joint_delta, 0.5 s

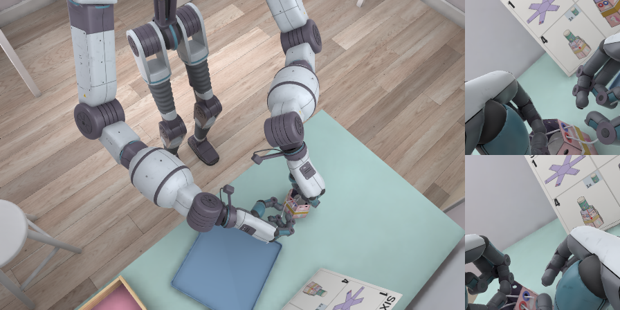R joints 23 22 -16 85 80 -44 19, 710 -89 880, 0 93 -37, 100 -3 -7, 4, tips 24 41 133, 26 76 135, 8 55 93. L joints 45 14 -51 96 0 -88 49, 707 -17 897, 6 15 -99, -100 -5 -7, 0, tips 24 -50 134, 28 -65 135, 9 -56 78. Torso joints 562. Base. Camera 880 -490 1932, -34 32 -88, 60 80 6

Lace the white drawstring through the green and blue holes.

R496499499506484508522499t500500500i500500500m500500500 L502505494504516526473500t501494497i501506497m500500500 B500500500
